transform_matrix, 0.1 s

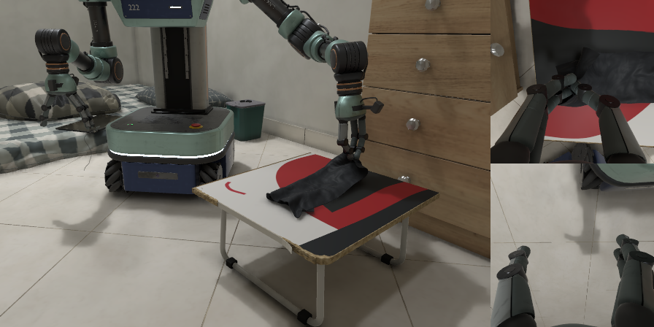R 328 -238 297, 0 0 -100, 0 100 0, 126, tips 0 -75 146, 12 74 147, -12 74 147. L 448 595 272, 8 13 -99, 73 -68 -3, 0, tips 0 6 146, 12 -2 146, -12 -6 148. Camera 1352 424 559, -94 -10 -34, -11 99 0
right matrix: -1.000 0.000 0.003 0.328 0.000 1.000 -0.001 -0.238 -0.003 -0.001 -1.000 0.297; gripper: 0.126; thumb: 0.000 -0.075 0.146; index: 0.012 0.074 0.147; middle: -0.012 0.074 0.147
left matrix: 0.679 0.729 0.081 0.448 0.719 -0.684 0.127 0.595 0.148 -0.028 -0.989 0.272; gripper: 0.000; thumb: 0.000 0.006 0.146; index: 0.012 -0.002 0.146; middle: -0.012 -0.006 0.148

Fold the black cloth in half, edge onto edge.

right matrix: -1.000 0.000 0.004 0.328 0.000 1.000 0.000 -0.238 -0.004 0.000 -1.000 0.297
left matrix: 0.679 0.730 0.081 0.447 0.719 -0.683 0.127 0.595 0.148 -0.028 -0.989 0.269; thumb: 0.000 -0.022 0.129; index: 0.012 0.018 0.135; middle: -0.012 0.018 0.135
